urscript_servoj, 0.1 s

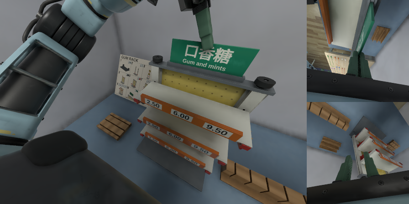R joints 142 62 -56 124 124 -100 -152, 354 -223 423, 23 35 -91, -75 66 7, 28. L joints 141 25 -65 81 -63 99 -22, 497 56 458, -2 -47 -88, 100 -3 -1, 3. Torso joints 336. Base. Head 29 43. Camera 209 39 521, 64 35 -69, 48 -88 0
servoj([2.4734, 1.0759, -0.9691, 2.1687, 2.1629, -1.7472, -2.6585]) # right
rq_move(190) # right
servoj([2.4610, 0.4320, -1.1341, 1.4143, -1.0908, 1.7245, -0.3802]) # left
rq_move(248) # left
set_torso([0.336])
set_base([0.000, 0.000, 0.0000])
set_head([0.4987, 0.7592])

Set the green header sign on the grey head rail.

servoj([2.4736, 1.0750, -0.9695, 2.1682, 2.1625, -1.7475, -2.6582]) # right
servoj([2.4549, 0.4341, -1.1336, 1.4128, -1.0877, 1.7231, -0.3820]) # left
rq_move(190) # left
set_head([0.4962, 0.7592])
